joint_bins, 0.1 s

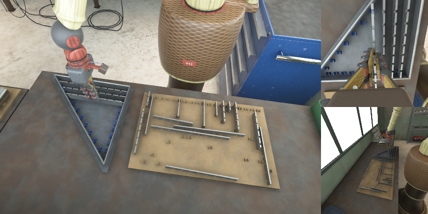R joints 38 28 43 83 1 26 46, 466 -336 95, 0 1 -100, -100 -10 0, 4. Torso joints 388. Camera 856 15 714, -55 -11 -83, -26 97 4

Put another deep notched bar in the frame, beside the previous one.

128 129 128 127 128 128 128 0 128
